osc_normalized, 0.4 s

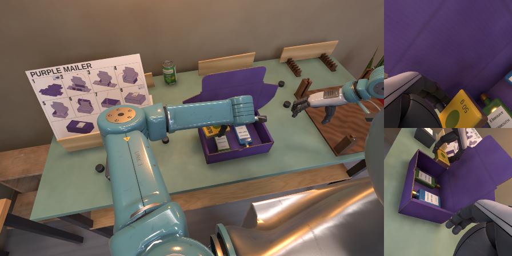R 435 -260 953, 7 -5 -100, 57 82 0, 83, tips 15 -2 125, 22 96 125, 5 96 125. L 480 68 937, -1 14 -99, -100 -9 0, 52, tips 16 -12 124, 21 -79 125, 4 -79 125. Base. Camera 71 215 1517, 58 -9 -81, -19 -98 -4

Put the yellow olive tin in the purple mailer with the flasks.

[0.000, 0.000, 0.000, 0.000, 0.000, 0.000, -0.73, 0.000, 0.000, 0.000, 0.000, 0.000, 0.000, 0.000, 0.000, 0.000, 0.052, -0.431, -0.204, -0.008, 0.003, -0.119, 0.22, 0.000, 0.000, 0.000, 0.000, 0.000, 0.000, 0.000, 0.000, 0.000, 0.000, 0.000, 0.000]
